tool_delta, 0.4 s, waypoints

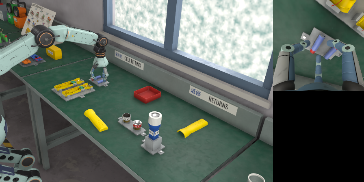R -195 831 1650, 0 100 1, -67 0 74, 54, tips 0 -34 147, 30 18 147, -31 18 147. Base. Camera 866, 2 49 87, 100 -4 0

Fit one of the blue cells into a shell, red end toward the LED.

R500500513500500501484t500508498i491495498m509495498
